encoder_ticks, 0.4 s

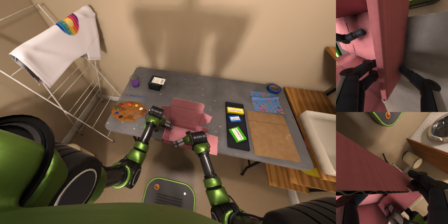R joints -23 -7 100 -2 -68 -103, 427 11 795, -5 63 -78, -69 54 48, 65, tips 0 -37 143, 12 42 146, -12 49 147. L joints -8 4 91 -9 -86 -85, 525 107 800, 12 -53 -84, 14 84 -52, 32, tips 0 24 145, 12 -30 146, -12 -20 146. Torso joints 656. Base. Camera 99 15 1650, 54 12 -83, 21 -98 0
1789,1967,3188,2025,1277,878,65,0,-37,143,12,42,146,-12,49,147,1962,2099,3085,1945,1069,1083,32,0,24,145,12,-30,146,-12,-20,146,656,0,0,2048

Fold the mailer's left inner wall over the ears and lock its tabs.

1792,1972,3162,2042,1271,879,72,0,-46,145,12,43,146,-12,43,147,1798,2160,2984,1657,956,1241,9,0,12,141,12,-23,145,-12,-9,143,655,0,0,2049
